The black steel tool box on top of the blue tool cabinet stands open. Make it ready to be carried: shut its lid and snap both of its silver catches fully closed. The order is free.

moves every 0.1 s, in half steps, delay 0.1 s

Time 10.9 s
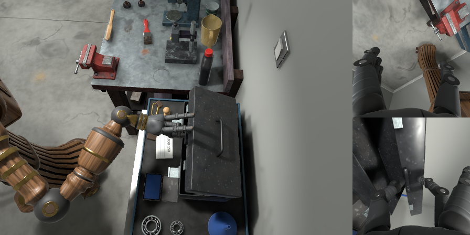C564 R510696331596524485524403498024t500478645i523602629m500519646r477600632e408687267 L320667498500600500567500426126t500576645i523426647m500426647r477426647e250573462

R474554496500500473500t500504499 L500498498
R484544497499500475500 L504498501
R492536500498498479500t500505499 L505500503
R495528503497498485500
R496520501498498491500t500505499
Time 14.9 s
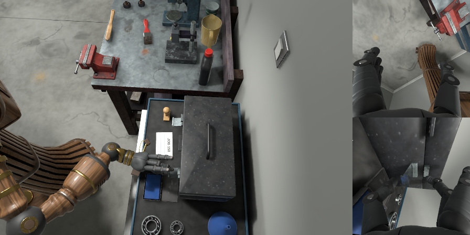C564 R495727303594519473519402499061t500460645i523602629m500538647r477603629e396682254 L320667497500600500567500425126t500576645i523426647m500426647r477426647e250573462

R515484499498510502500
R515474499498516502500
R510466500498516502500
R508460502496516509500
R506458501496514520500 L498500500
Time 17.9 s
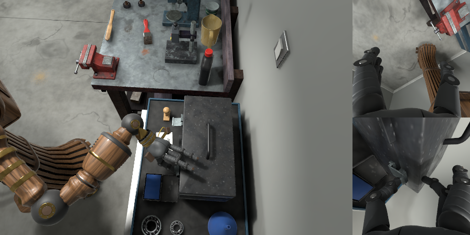C564 R504711303566557451563423497045t500468645i523590639m500531646r477590639e412680266 L320667497500600500566500425126t500576645i523426647m500426647r477426647e250573462

Rm500503500
hold
hold
R498498500500500498500t500496500i500501499m500503500r500501499
R484496507501496488500t500494500i500506496m500505500r500506496
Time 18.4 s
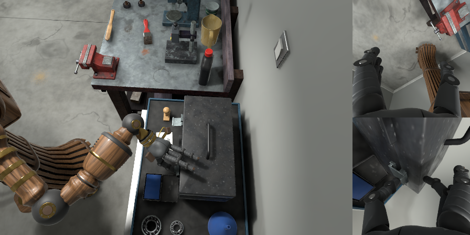C564 R505712303565557451564423496052t500465645i523591638m500534646r477591638e412680266 L320667497500600500566500425126t500576645i523426647m500426647r477426647e250573462

R469494518503494478500i500508494m500504500r500509494
R456500533504492472500i500508494r500509493
R451508546505490468500i500505496
R461516555504490472500r500504497
R478518561505490479500i500503497
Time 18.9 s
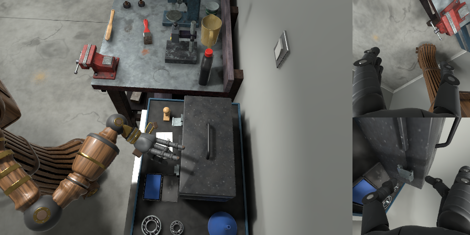C564 R495712312580542458545411498061t500460645i523600632m500538646r477599633e407680262 L320667497500600500567500425126t500576645i523426647m500426647r477426647e250573462

R489522567504490482500
R496530575503488484500i500503497
R499534580503484484500
R501534580503482484500
R503534579503484484500
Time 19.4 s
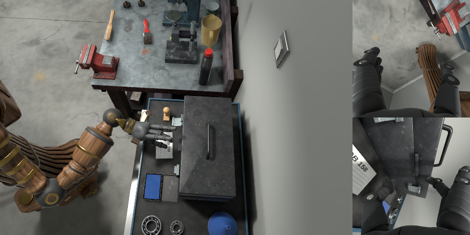C564 R493719332590530469531405498061t500460645i523600632m500538646r477603629e391713280 L320667497500600500566500425126t500576645i523426647m500426647r477426647e250573462

R505532577505484487500
R510526574505486489500
R513518569502486490500
R515510563502488492500
R513506550503490497500
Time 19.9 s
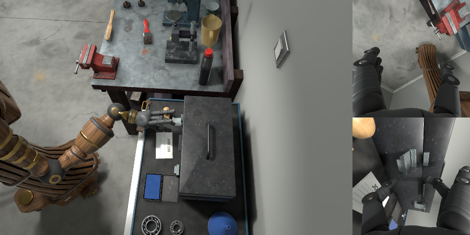C564 R496726353596520482520402499061t500460645i523600631m500538646r477603629e381726301 L320667497500600500566500425126t500576645i523426647m500426647r477426647e250573462

R509502533502492498500
R503500513
R500500502
hold
hold
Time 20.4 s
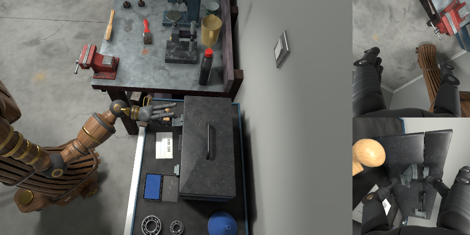C564 R498727359597519486519402499061t500460645i523600631m500538646r477603629e380728308 L320667497500600500566500425126t500576645i523426647m500426647r477426647e250573462

R507492495500498500500
R514482493500496500500
R513472495
R509464496501498504500
R506458499502500511500
